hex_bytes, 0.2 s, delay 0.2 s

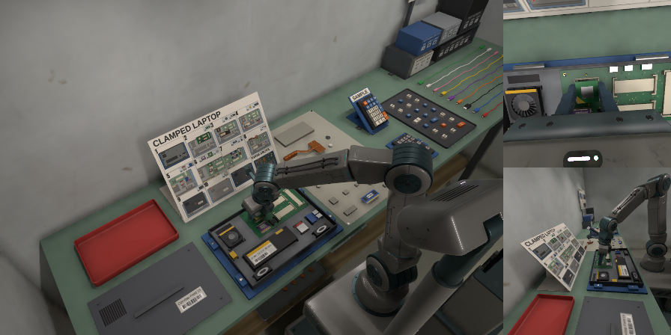R -1 941 682, -14 97 21, 79 -2 61, 36. Base. Camera 986, -1 73 68, 100 2 0

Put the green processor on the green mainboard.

7F87FE826800800800C2B800800800
